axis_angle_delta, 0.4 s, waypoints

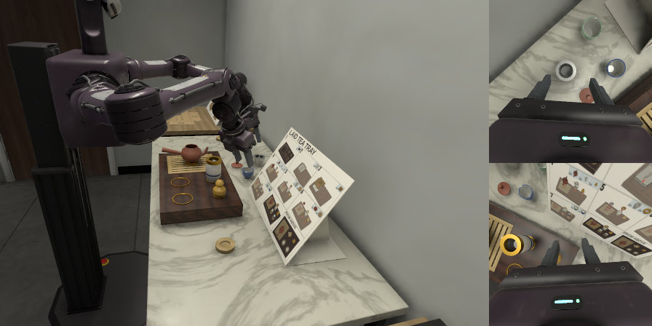R 492 -225 204, 37 21 -91, 51 -86 0, 44. L 651 140 115, 27 -27 -92, -71 -70 0, 76. Base. Camera 238 -1038 596, 27 86 -43, 96 -27 7

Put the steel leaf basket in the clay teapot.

right position: 0.0 0.0 0.0
left position: 1.0 0.2 -1.9; rotation: 0.93 -0.09 0.36 0.5
base: 0.0 0.0 0.0
